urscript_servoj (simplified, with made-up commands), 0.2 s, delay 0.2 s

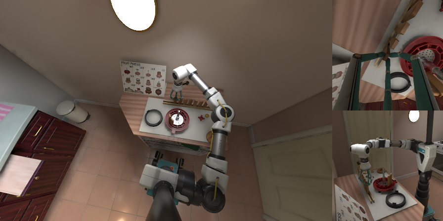R joints 103 6 -93 56 -82 93 43, 632 81 124, 0 1 -100, -99 -11 0, 11, tips 0 -15 199, 9 6 198, -9 6 198. Torso joints 302. Base. Camera 104 14 946, 43 13 -90, 28 -96 0
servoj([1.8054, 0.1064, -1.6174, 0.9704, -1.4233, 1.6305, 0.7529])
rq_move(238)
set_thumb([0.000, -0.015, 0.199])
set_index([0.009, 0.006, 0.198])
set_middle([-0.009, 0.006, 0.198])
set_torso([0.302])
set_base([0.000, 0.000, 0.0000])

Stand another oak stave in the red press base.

servoj([1.8179, 0.1025, -1.6117, 0.9629, -1.4171, 1.6438, 0.7505])
rq_move(255)
set_thumb([0.000, 0.002, 0.193])
set_index([-0.004, -0.007, 0.192])
set_middle([0.003, -0.006, 0.192])
set_base([0.000, 0.000, 0.0001])
